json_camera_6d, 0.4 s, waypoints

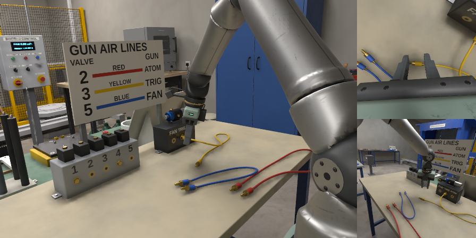R 32 70 939, -15 94 30, 16 -28 95, 30. Camera 411, -4 -96 -26
{"arm": {"position": [0.032, 0.070, 0.939], "rotation": [-0.975, -0.194, 0.111, 0.162, -0.276, 0.947], "gripper": 0.030}}

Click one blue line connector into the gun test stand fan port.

{"arm": {"position": [0.028, 0.117, 0.829], "rotation": [-0.929, -0.074, -0.362, -0.337, -0.235, 0.912], "gripper": 0.030}}
